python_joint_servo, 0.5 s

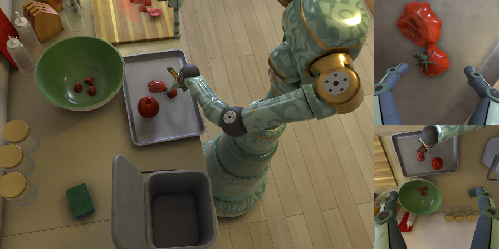R joints 108 23 -73 81 104 -115 -26, 395 -61 484, 0 0 -100, 0 100 0, 83, tips 0 -50 96, 0 49 97. L joints 53 1 -94 69 -134 54 -67, 357 -133 46, 21 -31 -93, -83 -55 0, 63, tips 0 37 96, 0 -37 97. Torso joints 606. Camera 523 501 1115, -16 -40 -90, -98 17 10
right.servo_j([1.892, 0.396, -1.277, 1.411, 1.811, -2.014, -0.458])
right.gripper.move(0.083)
right.move_thumb(0.000, -0.050, 0.096)
right.move_index(0.000, 0.049, 0.097)
left.servo_j([0.919, 0.011, -1.639, 1.209, -2.340, 0.934, -1.174])
left.gripper.move(0.063)
left.move_thumb(0.000, 0.037, 0.096)
left.move_index(0.000, -0.037, 0.097)
torso.move(0.606)

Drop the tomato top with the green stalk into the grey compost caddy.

left.servo_j([0.868, -0.039, -1.659, 1.055, -2.337, 0.838, -1.234])
